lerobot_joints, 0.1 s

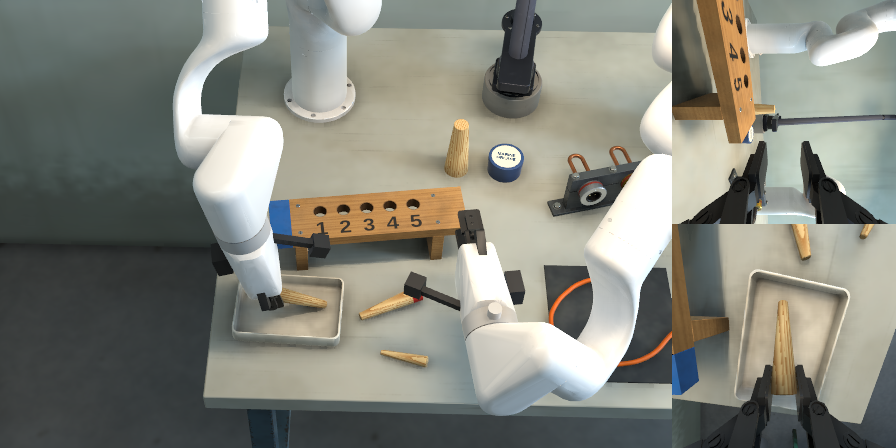R joints -37 18 37 127 -2 42 -108, 518 -312 67, -6 17 -98, 95 31 -1, 23. L joints 16 71 14 53 47 125 -42, 416 -34 139, -96 -29 -1, -1 0 100, 36. Camera 1402 -33 1436, -59 -12 -80, -19 98 -1
{"right_j1.pos": -37.4, "right_j2.pos": 18.4, "right_j3.pos": 36.7, "right_j4.pos": 127.1, "right_j5.pos": -1.8, "right_j6.pos": 41.8, "right_j7.pos": -108.4, "right_grip.pos": 26, "left_j1.pos": 16.4, "left_j2.pos": 71.4, "left_j3.pos": 13.8, "left_j4.pos": 52.6, "left_j5.pos": 46.8, "left_j6.pos": 125.3, "left_j7.pos": -42.0, "left_grip.pos": 40}

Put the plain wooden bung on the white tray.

{"right_j1.pos": -32.7, "right_j2.pos": 20.8, "right_j3.pos": 31.8, "right_j4.pos": 128.7, "right_j5.pos": -11.1, "right_j6.pos": 35.7, "right_j7.pos": -101.5, "right_grip.pos": 0, "left_j1.pos": 16.0, "left_j2.pos": 70.7, "left_j3.pos": 14.2, "left_j4.pos": 52.6, "left_j5.pos": 47.3, "left_j6.pos": 126.0, "left_j7.pos": -40.9, "left_grip.pos": 40}
